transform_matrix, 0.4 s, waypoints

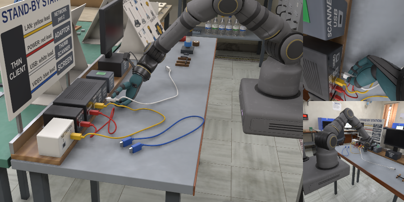R 591 146 42, 57 82 -7, -7 -4 -100, 5, tips 12 29 104, 18 46 105, 4 47 105. Base. Camera 301 1201 552, 14 -89 -43, -99 -16 2
matrix: 0.821 -0.069 0.567 0.591 -0.570 -0.036 0.821 0.146 -0.036 -0.997 -0.069 0.042; gripper: 0.005; thumb: 0.012 0.029 0.104; index: 0.018 0.046 0.105; middle: 0.004 0.047 0.105
base: 0.000 0.000 0.000

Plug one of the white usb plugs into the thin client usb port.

matrix: 0.818 -0.068 0.572 0.602 -0.575 -0.037 0.818 0.146 -0.034 -0.997 -0.069 0.040; gripper: 0.000; thumb: 0.013 0.040 0.101; index: 0.017 0.040 0.102; middle: 0.004 0.042 0.103
